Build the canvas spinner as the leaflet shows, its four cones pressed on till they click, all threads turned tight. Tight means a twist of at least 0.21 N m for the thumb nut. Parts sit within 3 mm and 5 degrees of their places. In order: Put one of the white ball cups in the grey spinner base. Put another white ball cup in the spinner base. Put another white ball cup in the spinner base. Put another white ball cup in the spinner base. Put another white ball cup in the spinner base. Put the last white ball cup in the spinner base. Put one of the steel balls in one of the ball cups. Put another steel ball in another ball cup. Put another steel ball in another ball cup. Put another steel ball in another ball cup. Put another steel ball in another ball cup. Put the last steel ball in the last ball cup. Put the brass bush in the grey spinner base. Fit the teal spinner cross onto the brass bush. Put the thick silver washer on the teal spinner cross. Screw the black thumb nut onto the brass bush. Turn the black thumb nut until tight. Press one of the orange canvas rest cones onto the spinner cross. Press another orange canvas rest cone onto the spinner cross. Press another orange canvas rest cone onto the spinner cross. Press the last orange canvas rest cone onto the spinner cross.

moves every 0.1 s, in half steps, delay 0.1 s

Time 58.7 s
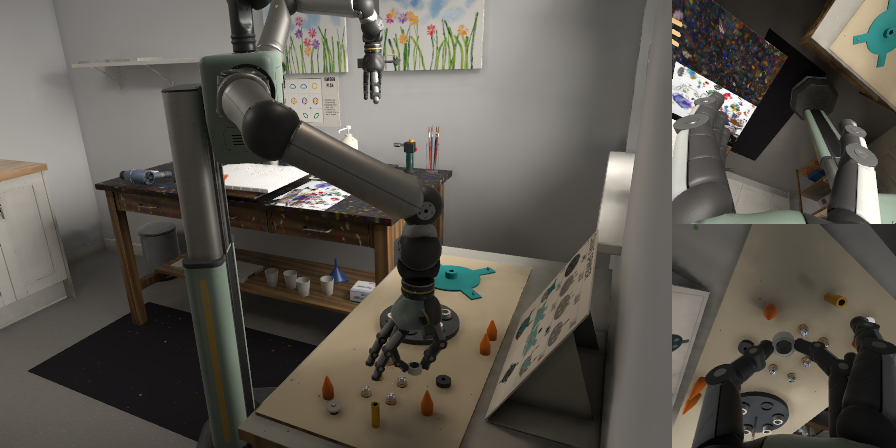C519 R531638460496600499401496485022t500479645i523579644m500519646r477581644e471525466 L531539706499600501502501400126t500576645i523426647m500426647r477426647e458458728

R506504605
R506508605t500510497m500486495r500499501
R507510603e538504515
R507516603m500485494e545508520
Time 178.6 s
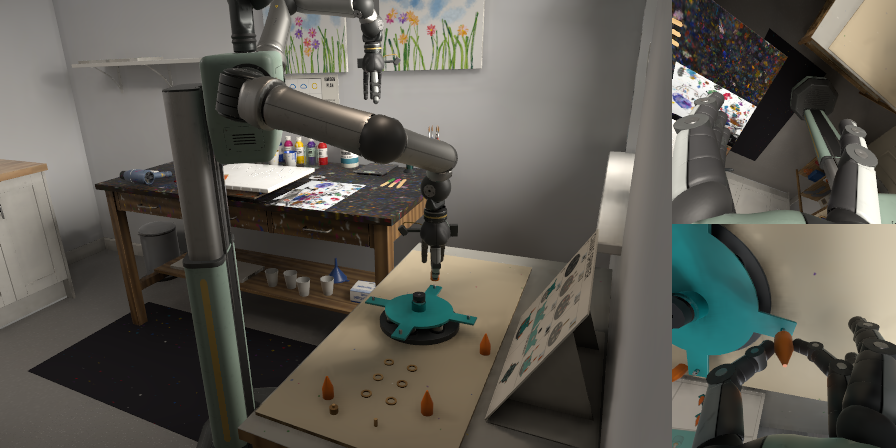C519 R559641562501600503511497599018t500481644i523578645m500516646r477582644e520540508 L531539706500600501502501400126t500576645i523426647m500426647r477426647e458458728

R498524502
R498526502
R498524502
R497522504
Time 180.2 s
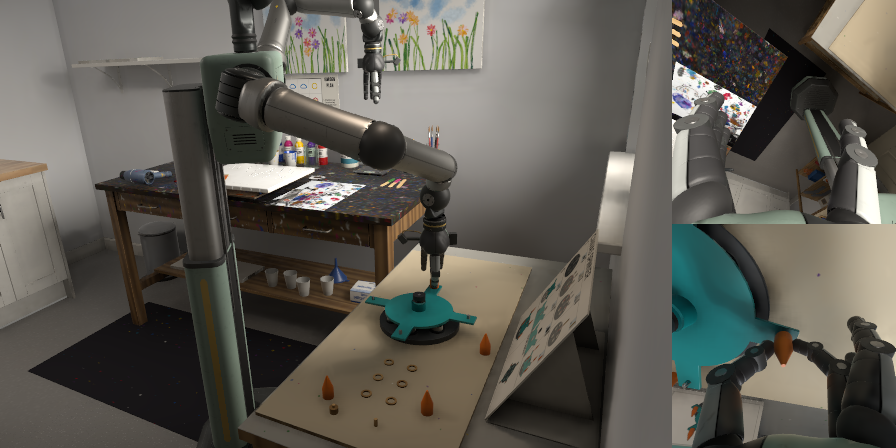C519 R559646563501600503511497599017t500481644i523577645m500516646r477582644e519543509 L531539706499600501502501400126t500576645i523426647m500426647r477426647e458458728

Rt500499500m500501500
hold
R498490502t500499500
R500470502m500500499
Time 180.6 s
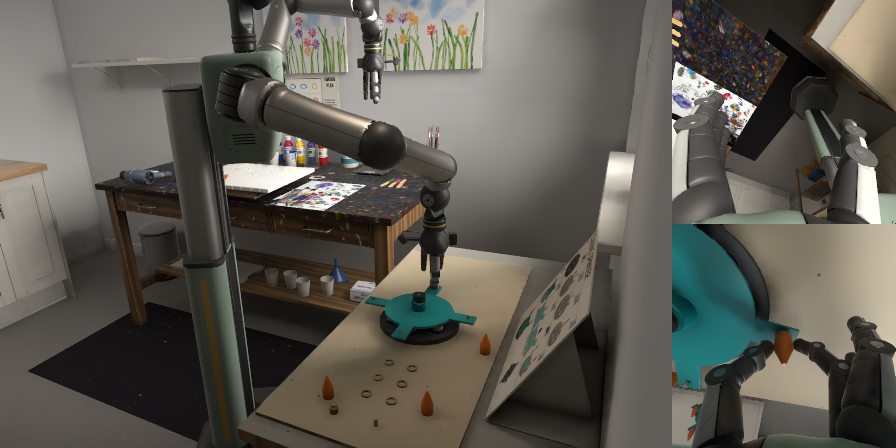C519 R559646562501600503511497599022t500479645i523577645m500518646r477582644e519543510 L531539706500600501502501400126t500576645i523426647m500426647r477426647e458458728

R501446494500502500500t500495500i500502499m500504500r500501499
R503430480500506500500i500513493m500506500r500511493e492460466
R509432459500510500500i500516490m500506501r500515490e485456457
R518448432500514502500i500516490r500515489e480454452
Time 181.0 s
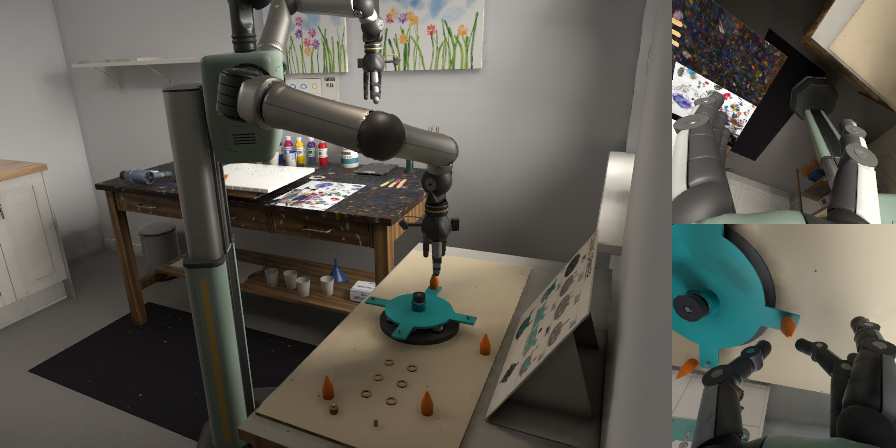C519 R560633559502600503514497599029t500475645i523584642m500522646r477587641e519537506 L531539706500600501502501400126t500576645i523426647m500426647r477426647e458458728

R523472417500516502500i500512492r500511492e474460451
R526488409500516500500i500508495r500507494e471478454
R526502407498516500500i500507495m500501500e470494460
R524514407500516500500r500501499e473504467
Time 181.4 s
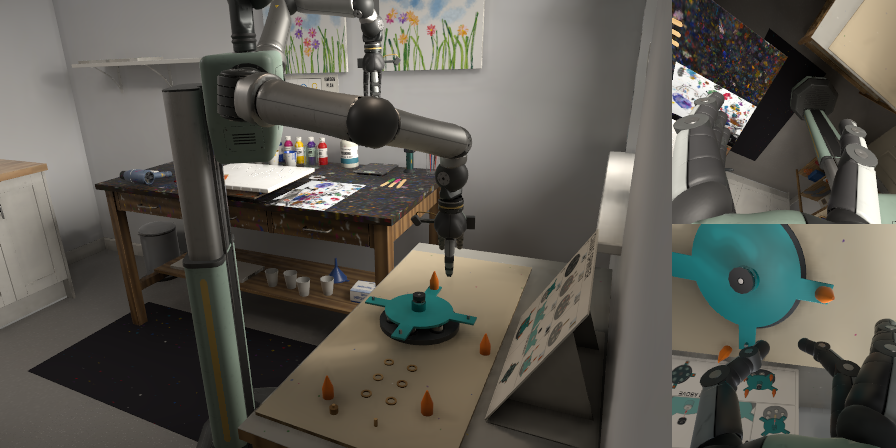C519 R566628540501600503526497597033t500474645i523599632m500524647r477601631e514529497 L531539706500600501502501400126t500576645i523426647m500426647r477426647e458458728

R524520409500514500500r500504496e478504474
R524526411498514500500i500501499r500504496
R525532413498516498500i500501499
R523538417500516498500r500504496
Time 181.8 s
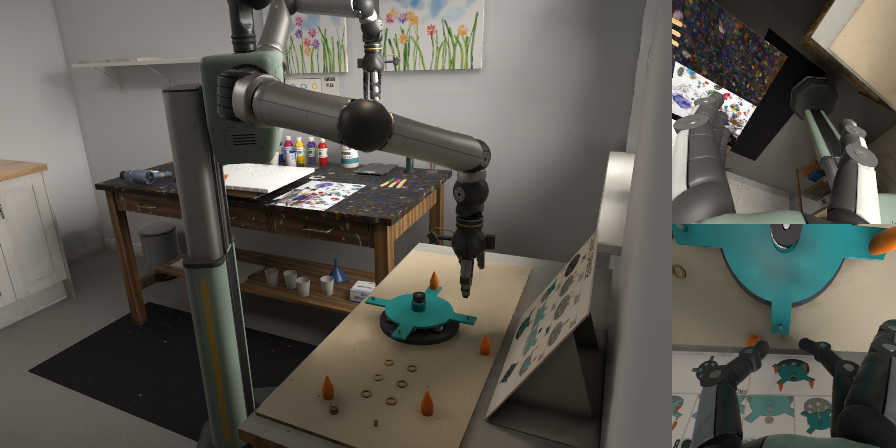C519 R572633519501600502537497593033t500474645i523602630m500525647r477599632e511530492 L531539706500600501502501400126t500576645i523426647m500426647r477426647e458458728

R520542422500514500500i500502498r500504496
R517544438498512500500r500504496
R512542455498510498500
R506534475498508498500
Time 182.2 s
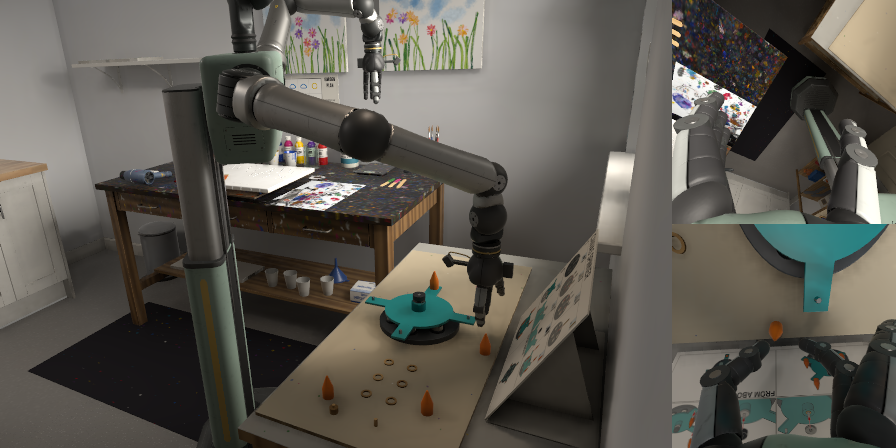C519 R577642503501600502546497589033t500474645i523601631m500525647r477599632e511534493 L531539706500600501502501400126t500576645i523426647m500426647r477426647e458458728

R500524490
Rr500504496
R496502501
hold
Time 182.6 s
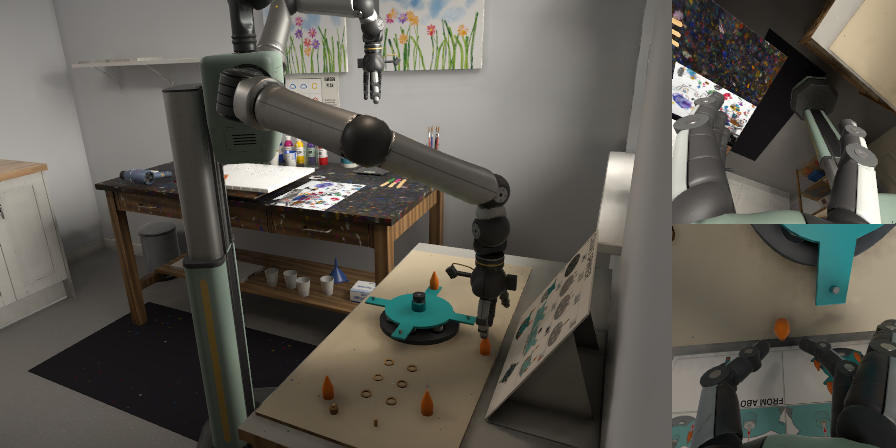C519 R577647501502600502549497587033t500474645i523601631m500525647r477598633e511537495 L531539706500600501502501400126t500576645i523426647m500426647r477426647e458458728

Rr500504496
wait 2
Rr500504496
hold
R495500503
hold
Rr500504496
R495502503r500506494
R493524505
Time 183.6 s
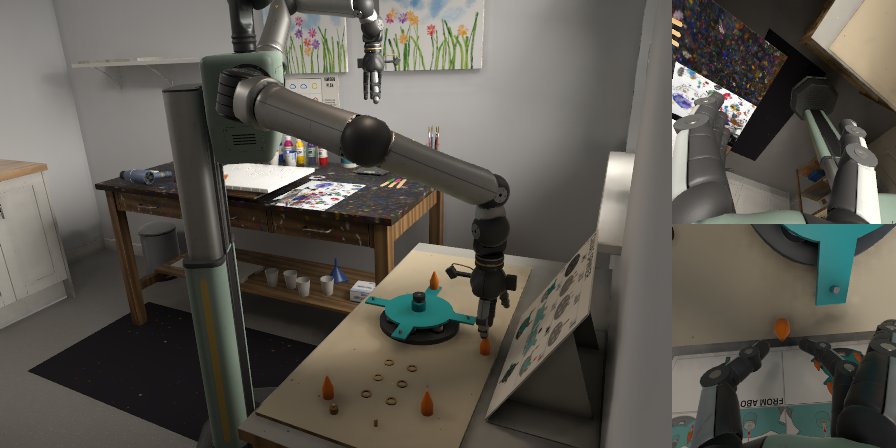C519 R577647501502600502549497587033t500474645i523601631m500525647r477598633e511538495 L531539706500600501502501400126t500576645i523426647m500426647r477426647e458458728

R493544505
R493548503r500504496
R495538503t500501500i500502498m500498500
R495522503t500504500m500495500
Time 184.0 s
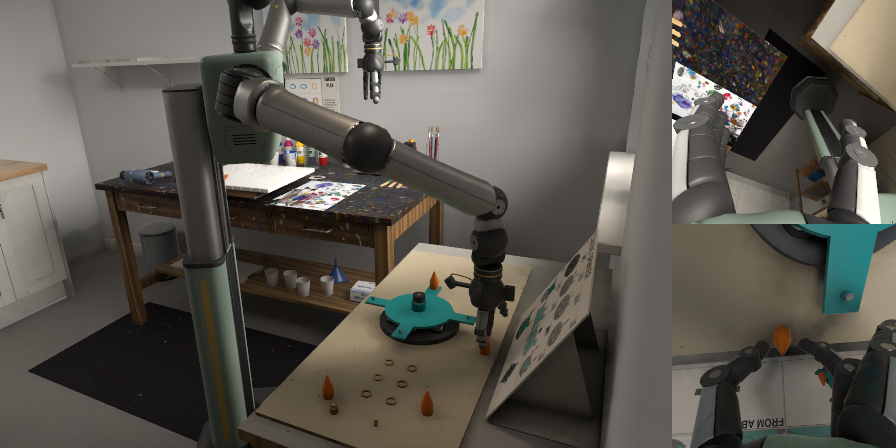C519 R577655501502600502549497587033t500474645i523601631m500525647r477599632e512542498 L531539706500600501502501400126t500576645i523426647m500426647r477426647e458458728

R497508504
Rt500504500i500502498m500495500
Rt500504500m500495500r500504496
Rt500504500m500495500
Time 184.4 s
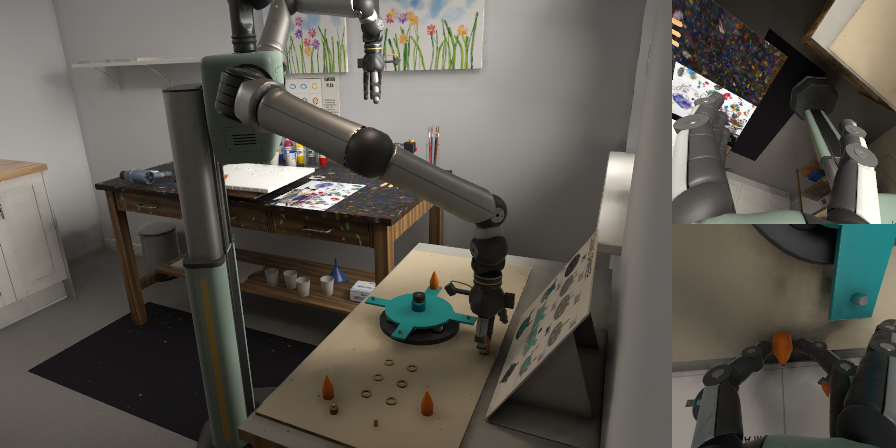C519 R577658501502600502549497587025t500477645i523601631m500520647r477598633e513544500 L531539706500600501502501400126t500576645i523426647m500426647r477426647e458458728

Rt500504500
Rt500504499i500502498m500493498
Rt500513495i500499500m500479491r500501499
R495496503t500520491i500496503m500469483r500498502
R491476507t500518492i500494505m500473486r500495504
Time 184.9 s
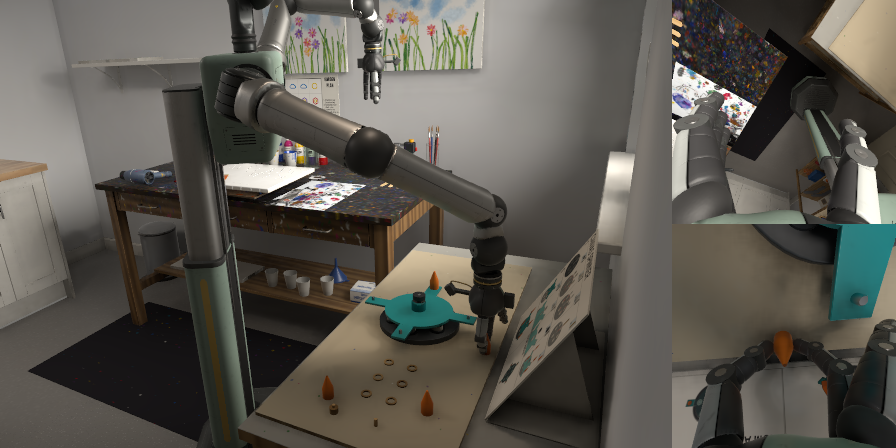C519 R577658501502600502549497587019t500480645i523599632m500517647r477598633e513544500 L531539706500600501502501400126t500576645i523426647m500426647r477426647e458458728

R486454510t500518493i500495504m500474488r500495504
R472434523500498500500t500517493i500497502r500495504e479460458
R453426539i500497502r500496503e466454448
R436432552500496500500r500497502
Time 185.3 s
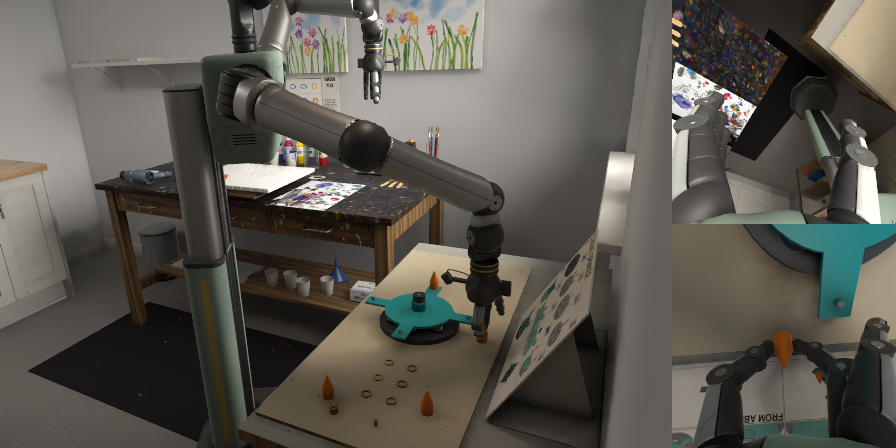C519 R574649503502600502548497588018t500481644i523592638m500516646r477592638e509538493 L531539706499600501502501400126t500576645i523426647m500426647r477426647e458458728

R427446560502494502500i500497502
R422458566502494502500
R419468569t500516494m500475489r500499501
R417476569500496502500
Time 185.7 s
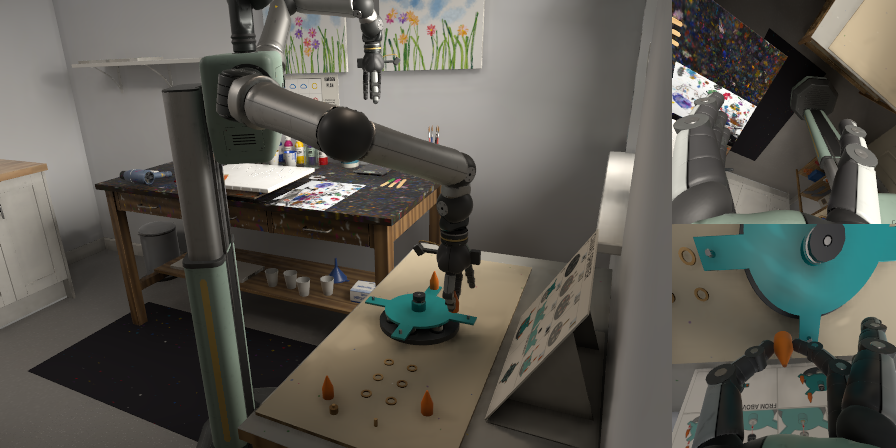C519 R559636515502600502545497589018t500481644i523588640m500516646r477589640e501531483 L531539706500600501502501400126t500576645i523426647m500426647r477426647e458458728

R415484570500494502500
R415490570e482500487
R414494572502496502500m500476489e489500492
R414500572502494502500r500501499e494506497
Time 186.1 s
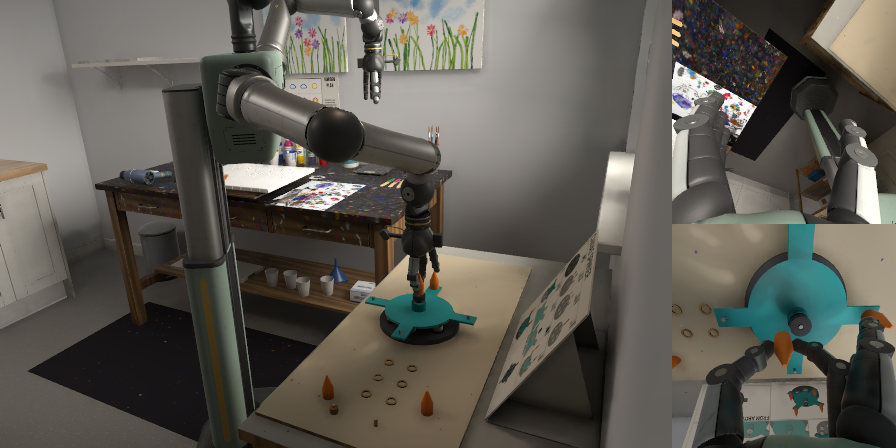C519 R541632530502600502542498591018t500481644i523588641m500516646r477588641e497531480 L531539706499600501502501400126t500576645i523426647m500426647r477426647e458458728

R417508569500494500500
R422514564500496500500t500515494
R436520554500496502500
R455526539500496502500
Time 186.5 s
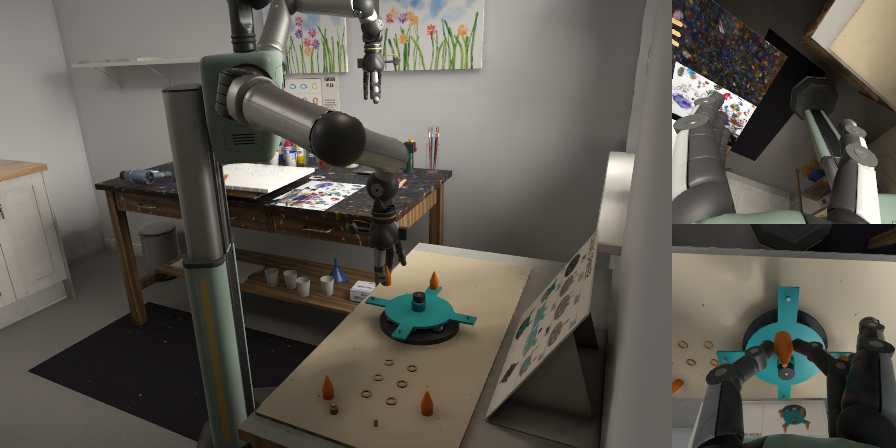C519 R523633544502600502538497592018t500481644i523588641m500516646r477585643e499534482 L531539706500600501502501400126t500576645i523426647m500426647r477426647e458458728

R471528525
R486518512
hold
hold
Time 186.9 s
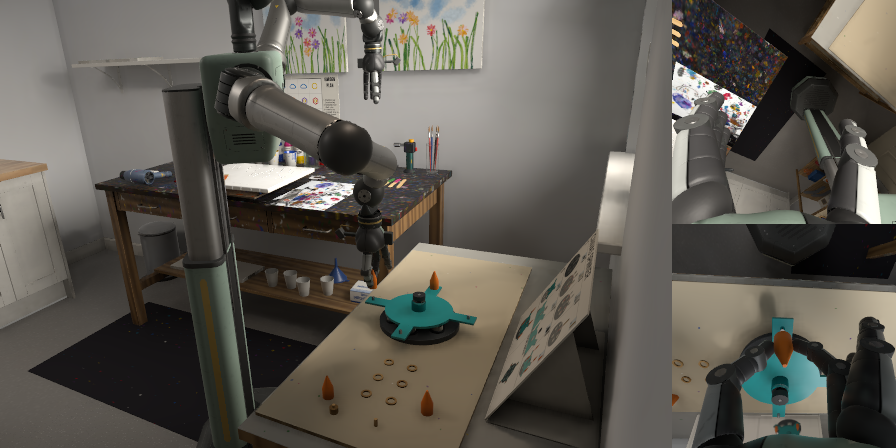C519 R517638550501600502537498593018t500481644i523588641m500516646r477584643e501539485 L531539706500600501502501400126t500576645i523426647m500426647r477426647e458458728

hold
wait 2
R499500504
hold
R500500502
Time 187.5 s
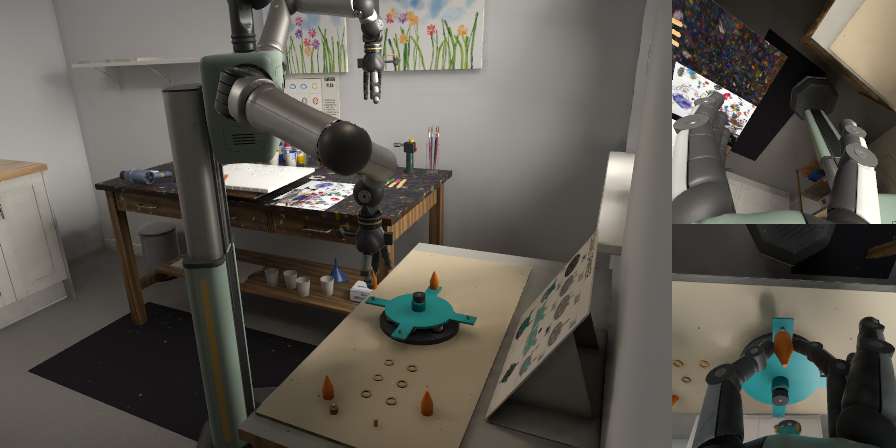C519 R517638550501600502537497593018t500481644i523588641m500516646r477584643e501538485 L531539706500600501502501400126t500576645i523426647m500426647r477426647e458458728

hold
hold
hold
R497518504
R497534504
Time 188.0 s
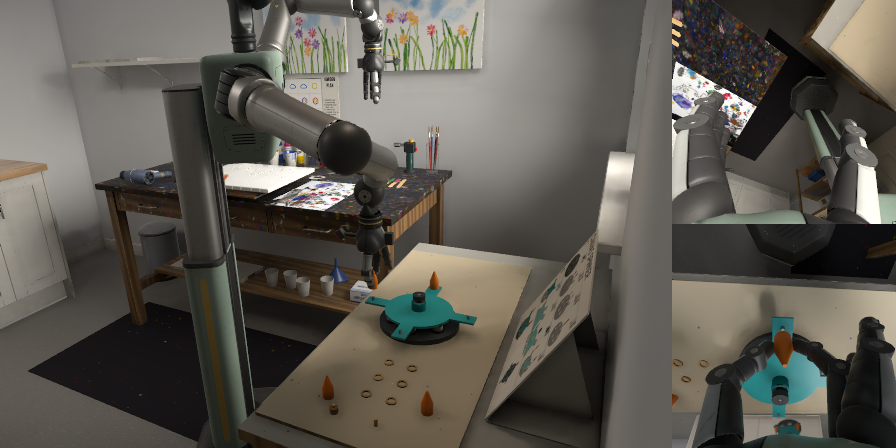C519 R517638550501600502537497593018t500481644i523588641m500516646r477584643e501538485 L531539706500600501502501400126t500576645i523426647m500426647r477426647e458458728

R497534504
R497526504
R497522504
R498524502
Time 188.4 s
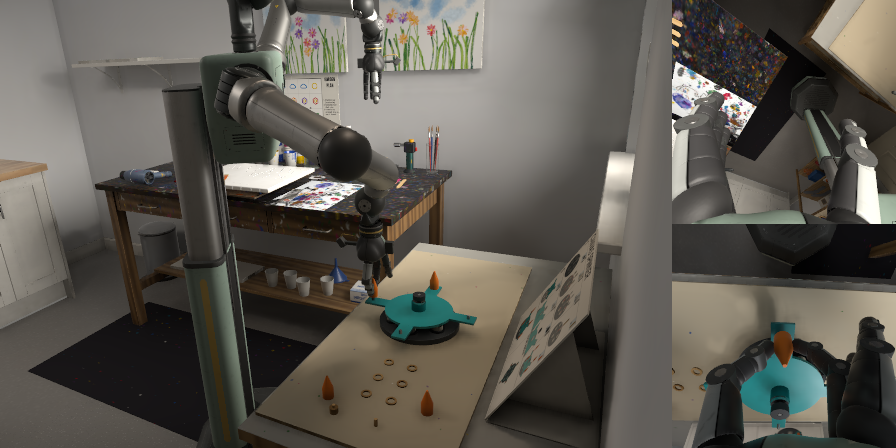C519 R517644550501600502537498593018t500481644i523588641m500516646r477584643e501542486 L531539706500600501502501400126t500576645i523426647m500426647r477426647e458458728

R498524502
R497522504e489504492
Re491500492
R498514502500500500500t500518493m500473487
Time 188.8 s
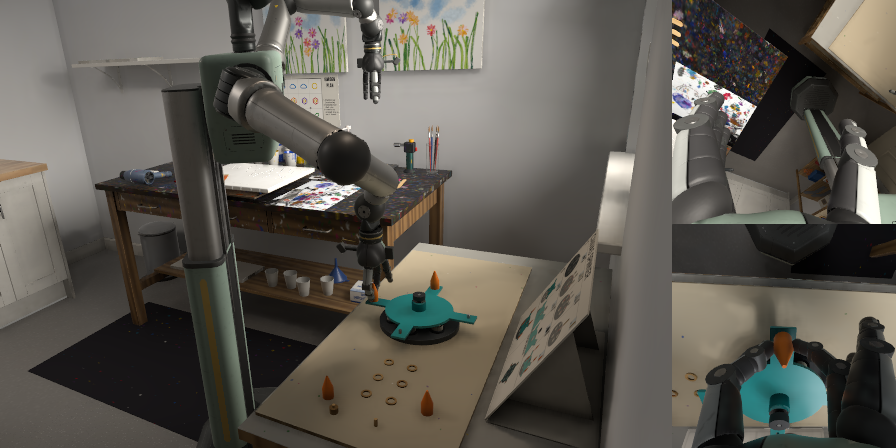C519 R517648550501600502537497593017t500481644i523588641m500516646r477584643e501543487 L531539706500600501502501400126t500576645i523426647m500426647r477426647e458458728

R498500502t500521492m500469485
R496486501t500522491m500468483
R497486504
Rt500521491m500468484
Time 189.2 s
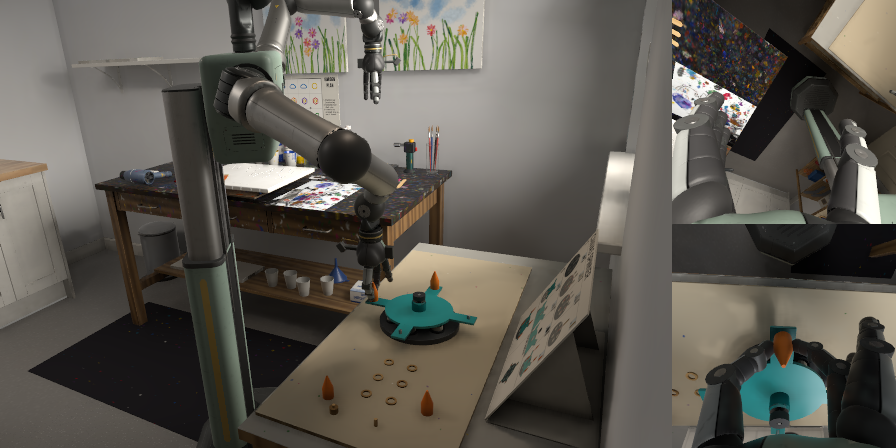C519 R517647550501600502537497593017t500481644i523588641m500516646r477584643e501543486 L532539706499600501502501400126t500576645i523426647m500426647r477426647e459458728

Rm500470484
R497494504t500520492m500470485
R497496504t500515494m500478490r500503498
R497500504t500505498m500492497r500501499
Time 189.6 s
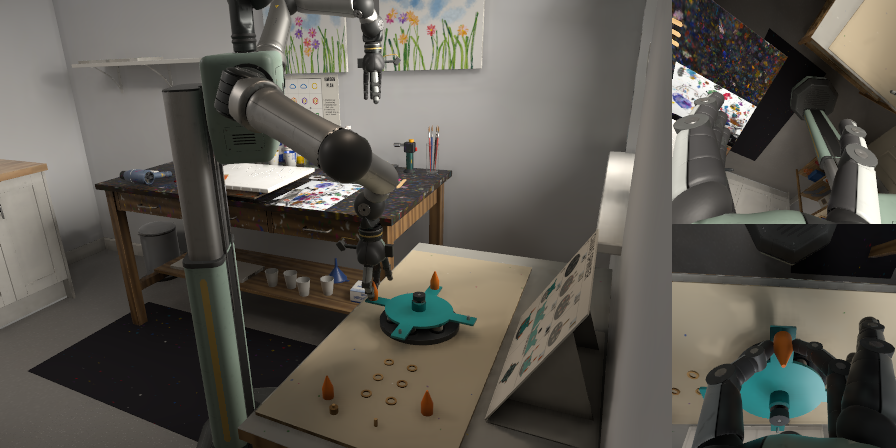C519 R517646550501600503537497593017t500480644i523588641m500515646r477584643e501542486 L531539706500600501502501400126t500576645i523426647m500426647r477426647e458458728

R497502504t500500499m500501500r500501500
Rt500499500
R498496502r500502499
R498476502t500499500m500500499
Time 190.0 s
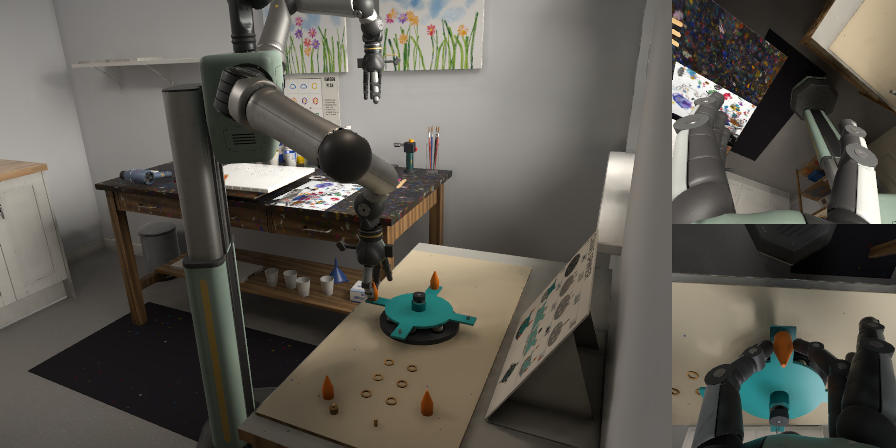C519 R517646550502600503537497593021t500479644i523588641m500518646r477583643e501542486 L531539706500600501502501400126t500576645i523426647m500426647r477426647e458458728

R498452500t500497500i500503498m500504500r500504498
R501434480t500495500i500507495m500507500r500508495
R508426455i500508494r500507496
R512440429i500508494r500511492
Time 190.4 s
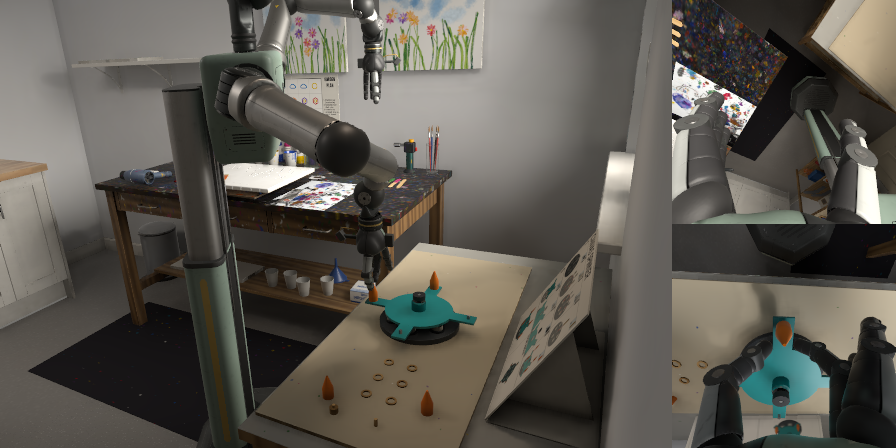C519 R517637548502600502537497593026t500476645i523590639m500520646r477587642e499537483 L531539706499600501502501400126t500576645i523426647m500426647r477426647e458458728

R515462411i500509493r500507495
R517478401i500507494m500501500r500508494
R520490398r500507494
R520498396i500502498
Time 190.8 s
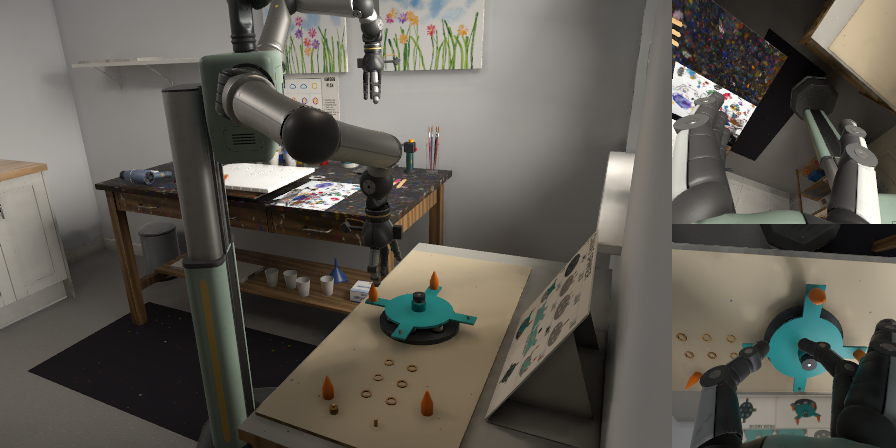C519 R521627529502600503537497593033t500474645i523600631m500524646r477597634e485529472 L531539706500600501502501400126t500576645i523426647m500426647r477426647e458458728

R518504396i500504496
R518510398i500504496r500504496
R520514398
R520518396i500503498
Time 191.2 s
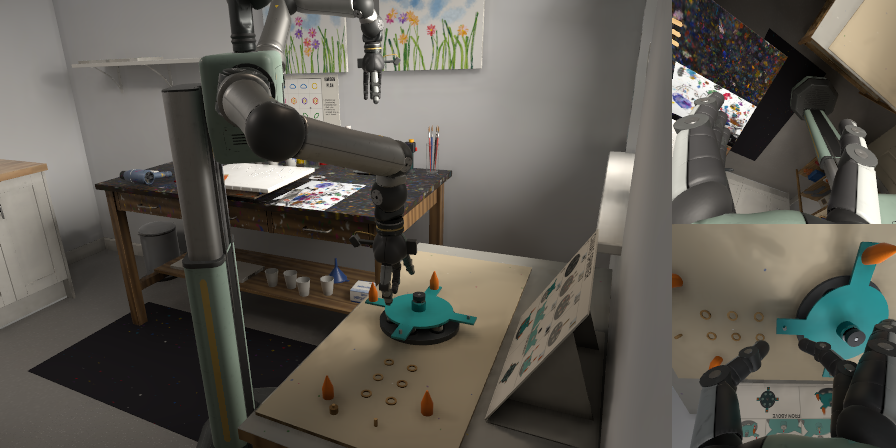C519 R526627505501600502537497593033t500474645i523600632m500525646r477600632e471526466 L531539706500600501502501400126t500576645i523426647m500426647r477426647e458458728

R518520398r500503498
R518524398i500503497e494496497
R517528399r500503497
R519532402i500501499
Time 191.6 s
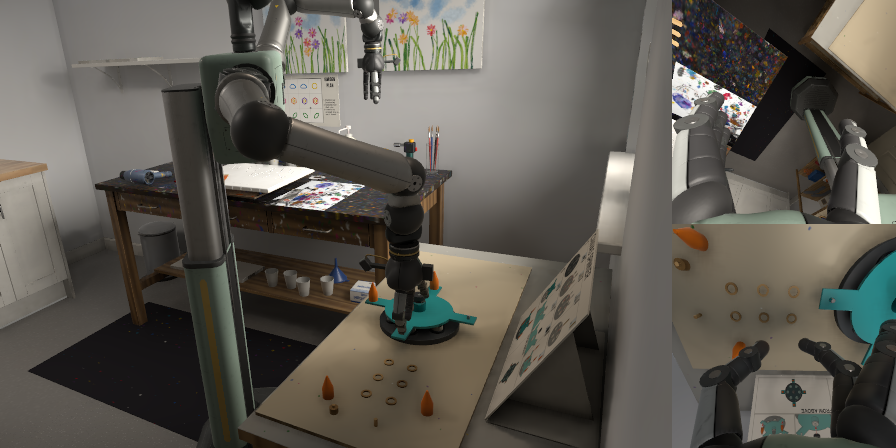C519 R530632482501600503537497593033t500474645i523602630m500525646r477601630e467525465 L531539706500600501502501400126t500576645i523426647m500426647r477426647e458458728

R516538407r500501499
R515540415
R512540431
R508538453
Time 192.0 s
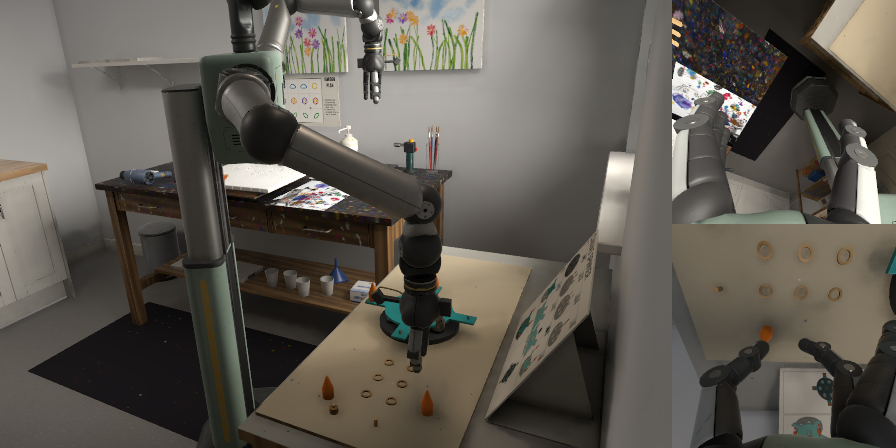C519 R535640460501600503537497593033t500473645i523603629m500525646r477603629e471527466 L531539706500600501502501400126t500576645i523426647m500426647r477426647e458458728

R504532476
R499518494
R496504501
hold
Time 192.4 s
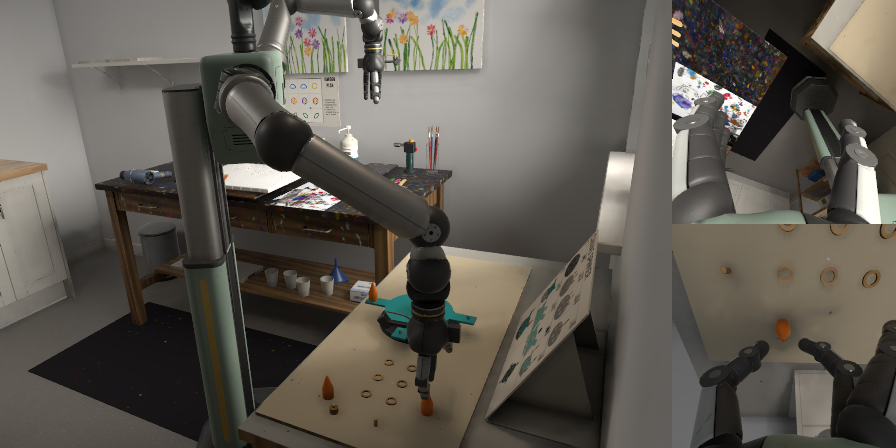C519 R536647453501600502537497593033t500473645i523603629m500525646r477603629e476531468 L531539706500600501502501400126t500576645i523426647m500426647r477426647e458458728

hold
hold
hold
R497524504
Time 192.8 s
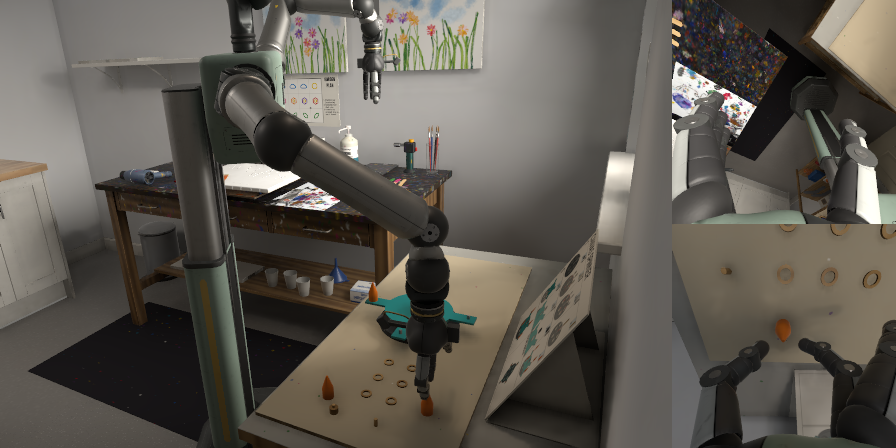C519 R536647453502600502537497593033t500473645i523603629m500525646r477603629e475531468 L531539706500600501502501400126t500576645i523426647m500426647r477426647e458458728

R497548506
R497550506
R499538504t500501500m500499500
R497522504t500504500m500496500
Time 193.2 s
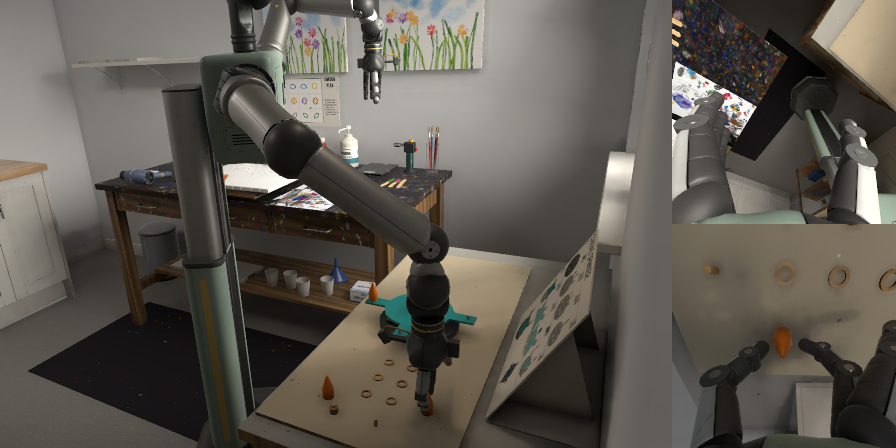C519 R536656453501600502537497593033t500474645i523603629m500525646r477603629e479535470 L531539706500600501502501400126t500576645i523426647m500426647r477426647e458458728

R495508503
Rt500504500m500496500
Rt500504500m500496500
R497500504t500504500m500496500
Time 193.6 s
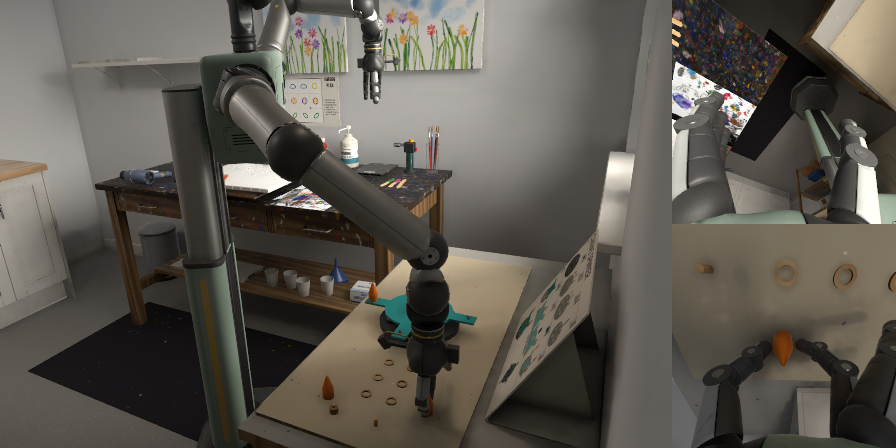C519 R536658453501600502537497593025t500477645i523603629m500520646r477603629e480536471 L531539706500600501502501400126t500576645i523426647m500426647r477426647e458458728

Rt500504500m500496500
Rt500499500m500500501
Rt500509497i500497503m500485495r500497503
Rt500519492i500494505m500471486r500494505
Rt500524489i500494505m500466480
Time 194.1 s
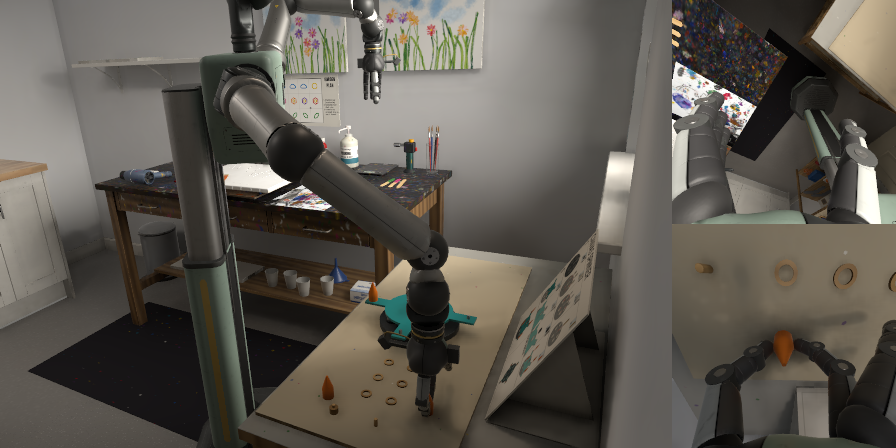C519 R536658453501600502537497593020t500479645i523602629m500517647r477603629e480536471 L531539706500600501502501400126t500576645i523426647m500426647r477426647e458458728

Rt500522490i500494505m500469483r500494505
Ri500494505m500470484r500494505
R495498503t500521491i500494505m500471485r500493505
Ri500493505r500493505
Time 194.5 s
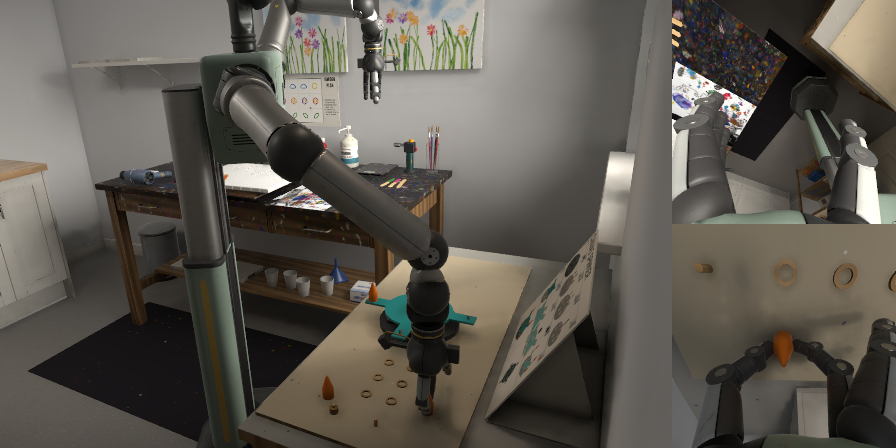C519 R536658453501600502537497593017t500481644i523596635m500516646r477596635e480536471 L531539706500600501502501400126t500576645i523426647m500426647r477426647e458458728

Rt500520492
Rr500494503
R497488506
R498468510i500498501m500472486r500496502
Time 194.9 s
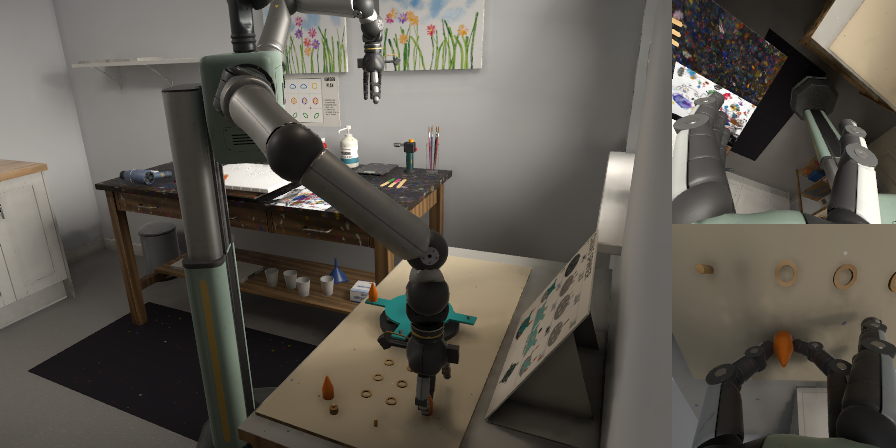C519 R536658453501600502537497593017t500481644i523589640m500516646r477588640e480536471 L531539706500600501502501400126t500576645i523426647m500426647r477426647e458458728

R506448525r500495503e503478494
R518434546i500498501r500494503
R530432564t500519492i500497502r500495502
R536444575i500497502m500473486
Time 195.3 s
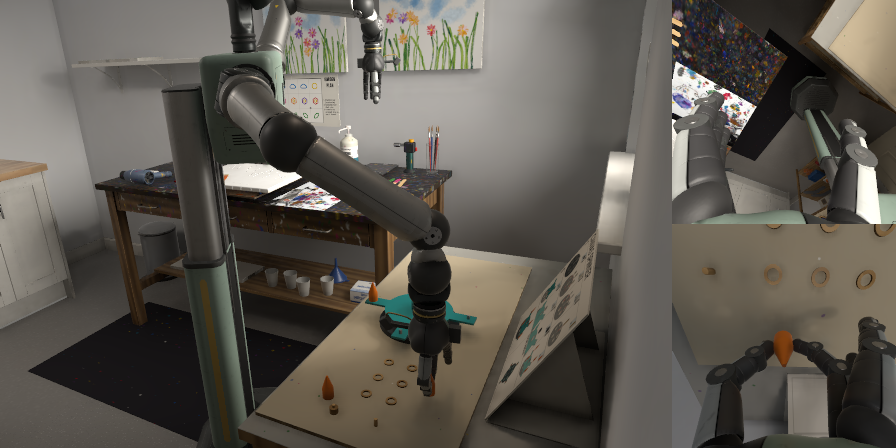C519 R539647458502600502537497593017t500481644i523587641m500516646r477582644e477530469 L531539706500600501502501400126t500576645i523426647m500426647r477426647e458458728

R542454586m500473487r500498501
R545464591i500499500
R545472591
R547476593
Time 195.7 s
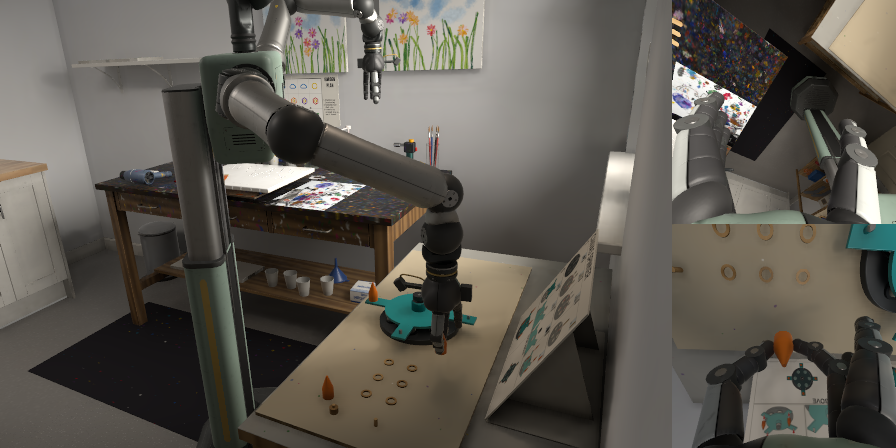C519 R548637475502600502537498593017t500481644i523584643m500516646r477578645e482528470 L531539706500600501502501400126t500576645i523426647m500426647r477426647e458458728

R545482591t500518493i500498501
R546486595i500496502e559504537
R546492595e564504543
R548498596
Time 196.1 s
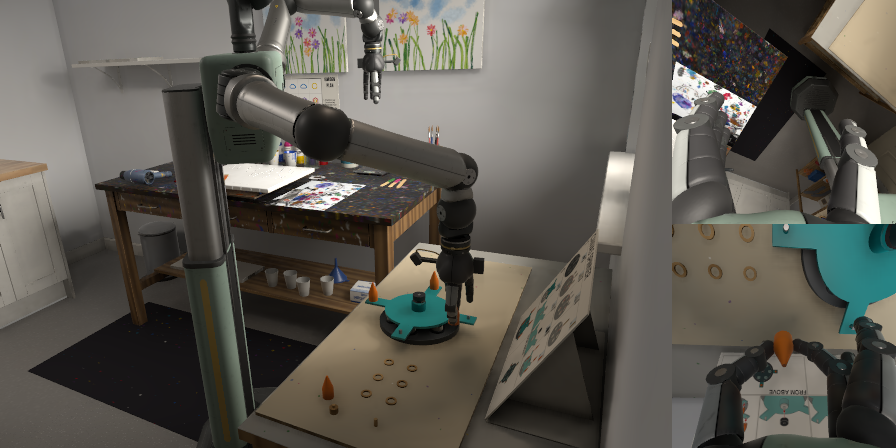C519 R559633495501600502537497593017t500481644i523582643m500516646r477578645e494529477 L531539706500600501502501400126t500576645i523426647m500426647r477426647e458458728

R545506591
R535514577i500498500m500474488
R528520560
R518524538i500498500
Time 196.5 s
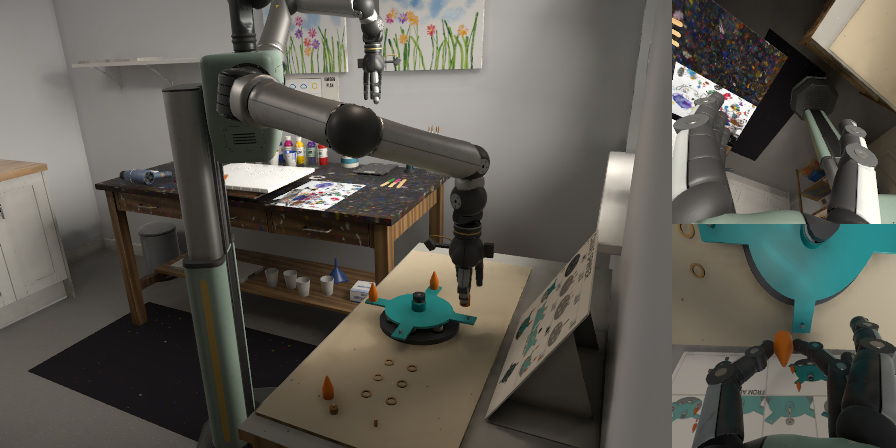C519 R569634515501600502537498593017t500481644i523579645m500516646r477578645e506531488 L532539706499600501502501400126t500576645i523426647m500426647r477426647e458458728

R507518519
R501508508t500517493
Rm500475488
hold
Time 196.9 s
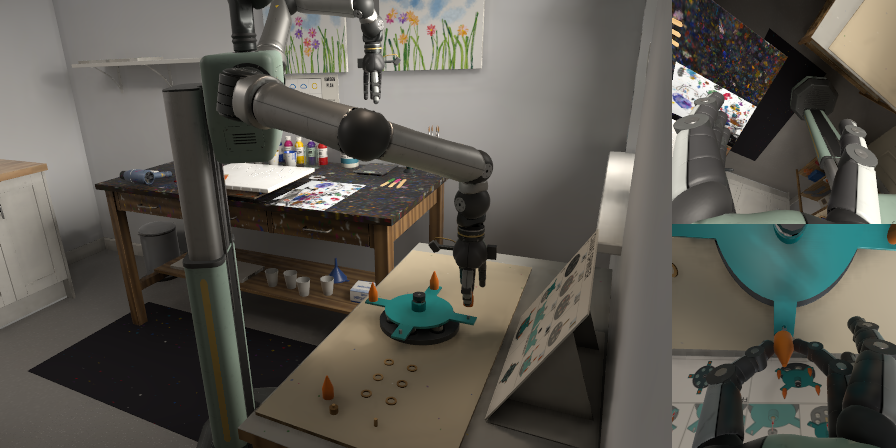C519 R572637520501600502537497593017t500481644i523577645m500516646r477578645e510534493 L531539706500600501502501400126t500576645i523426647m500426647r477426647e458458728

hold
R497518506
R499536508
R499536506
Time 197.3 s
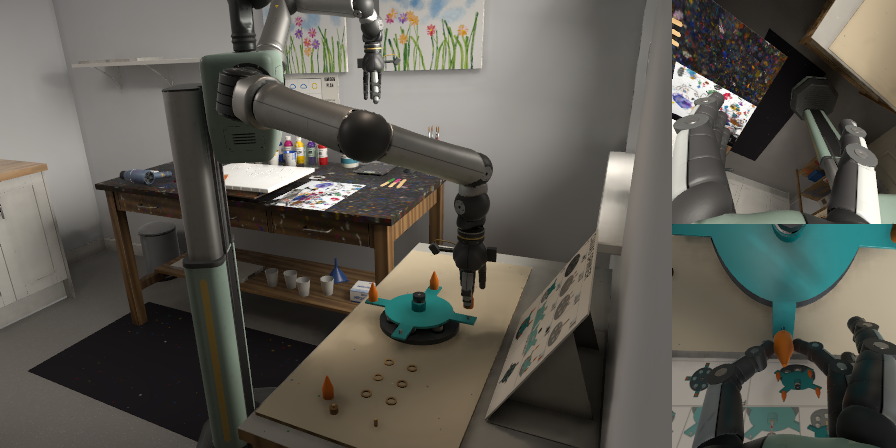C519 R572640520501600502537497593017t500481644i523577645m500516646r477578645e510535493 L531539706500600501502501400126t500576645i523426647m500426647r477426647e458458728

R498526502
R498522502
R498522502
R495524503
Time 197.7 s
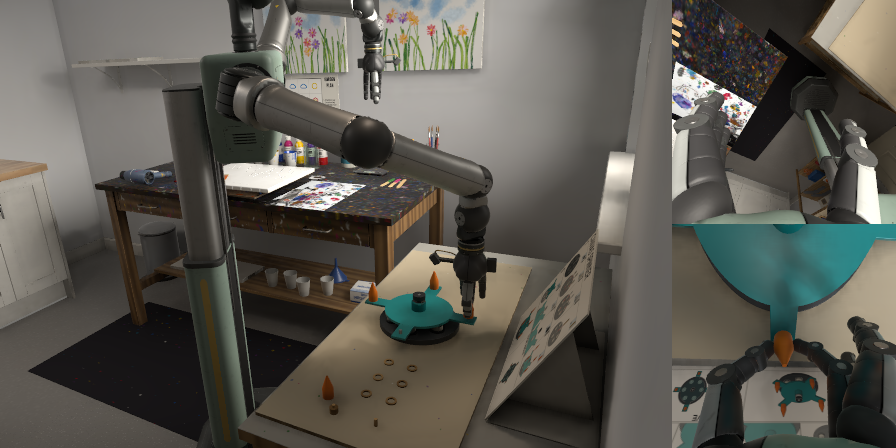C519 R572646520501600502537497593017t500481644i523577645m500516646r477578645e511538495 L531539706500600501502501400126t500576645i523426647m500426647r477426647e458458728

R497520504
R496518501
R496514501t500518493m500472487
R496498501t500519492m500470485
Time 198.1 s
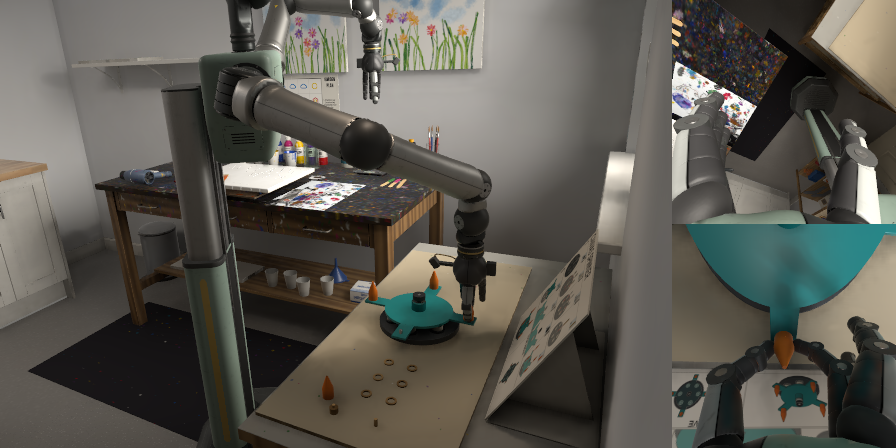C519 R572648520502600502537497593017t500482644i523577645m500516646r477578645e512540496 L531539706500600500502500400126t500576645i523426647m500426647r477426647e458458728

R494484501t500520492
R495484503
hold
hold
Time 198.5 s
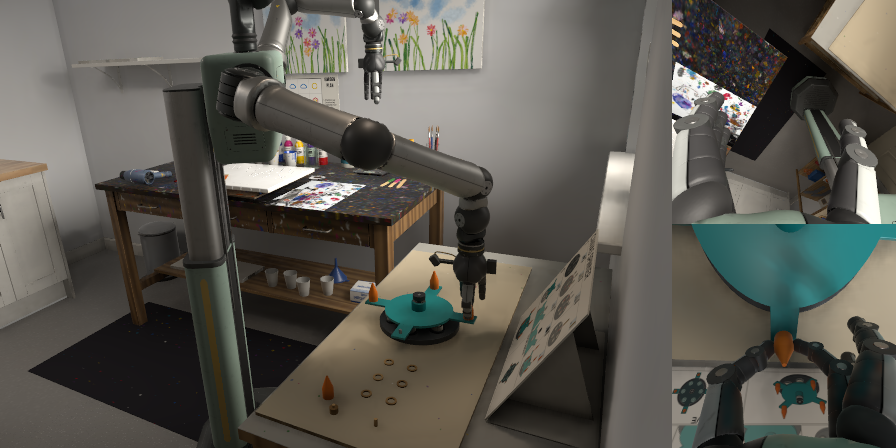C519 R572646520501600502537497593017t500481644i523577645m500516646r477578645e511539495 L532539705499600501502501400126t500576645i523426647m500426647r477426647e458458728

Rt500519492m500471485
Rt500514494m500478490
R497498504t500505498m500492497
R497500504t500499500m500501500
